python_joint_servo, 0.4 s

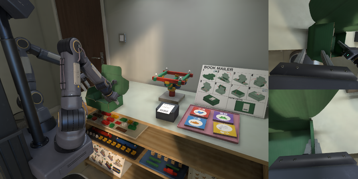R joints -58 41 -47 119 -17 5 37, 491 -99 44, 55 -1 -84, -1 -100 0, 9. L joints 14 15 18 111 0 42 3, 449 154 120, 22 -42 -88, -1 -91 43, 54. Torso joints 424. Base. Camera -320 -838 579, 76 54 -37, 56 -82 -4
right.servo_j([-1.009, 0.722, -0.817, 2.080, -0.297, 0.085, 0.641])
right.gripper.move(0.009)
left.servo_j([0.247, 0.260, 0.312, 1.930, -0.002, 0.736, 0.049])
left.gripper.move(0.054)
torso.move(0.424)
base.move(0.000, 0.000, 0.000)

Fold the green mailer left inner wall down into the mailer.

right.servo_j([-0.995, 0.725, -0.805, 2.081, -0.299, 0.080, 0.636])
right.gripper.move(0.000)
left.servo_j([0.055, 0.349, 0.174, 2.086, -0.180, 0.226, 0.269])
left.gripper.move(0.050)
